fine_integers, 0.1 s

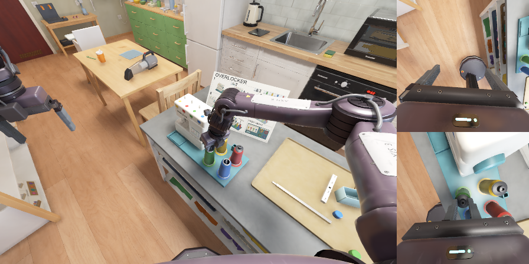R 551 -103 149, 19 9 -98, 42 -91 0, 26. L 466 385 396, -4 0 -100, 29 -96 -1, 110. Base. Head -6 48. Camera 135 -6 729, 66 -6 -75, -10 -100 0
55094,-10266,14934,-30066,-6540,-3215,2554,46620,38463,39645,-31017,-4664,658,11000,0,0,0,-962,8447

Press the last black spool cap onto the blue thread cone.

55053,-10314,16530,-30067,-6542,-3214,2554,46604,38455,39652,-31012,-4665,658,11000,-1,3,0,-962,8447
